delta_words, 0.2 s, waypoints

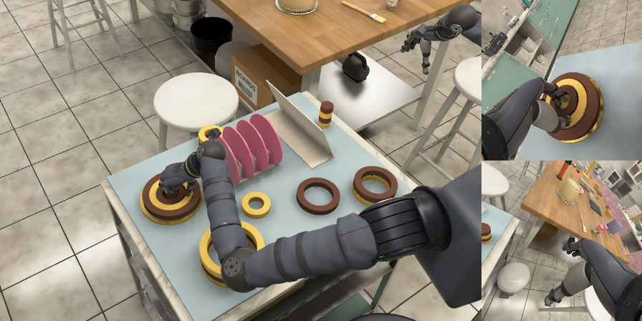R 532 866 1210, 0 100 0, -31 0 95, 96, tips 15 -12 123, 21 106 124, 4 106 125, -13 107 122, -28 104 102. L -173 1067 859, -1 100 0, 97 1 -24, 28, tips 15 -25 125, 23 -68 126, 6 -68 126, -10 -41 62, -22 -41 55. Base. Camera 1128, 0 74 67, 100 0 0

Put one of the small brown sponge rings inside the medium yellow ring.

R right 0t500500500 L right 0 open 3t501502500i500500500m500499500r500501503l501502504 B500500500
